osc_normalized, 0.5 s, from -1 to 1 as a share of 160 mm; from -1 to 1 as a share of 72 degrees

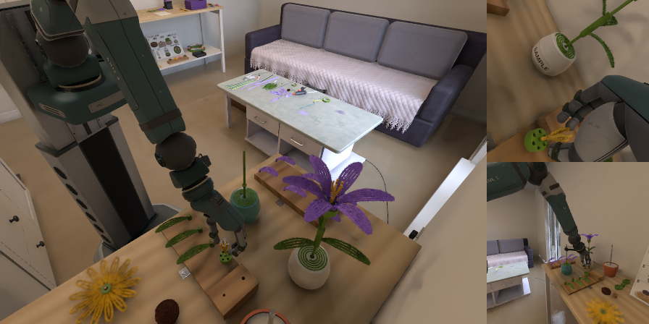R 644 -162 936, -1 -20 -98, 100 -2 0, 27, tips 15 26 124, 24 68 125, 7 69 126. Base. Camera 823 -403 1443, -35 66 -66, 88 47 -1

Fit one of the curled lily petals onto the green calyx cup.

[-0.002, -0.003, 0.076, 0.036, 0.000, -0.049, 0.46, 0.000, 0.000, 0.000, 0.000, 0.000, 0.000, 0.000, -0.007, -0.001, 0.000, 0.000, 0.000]
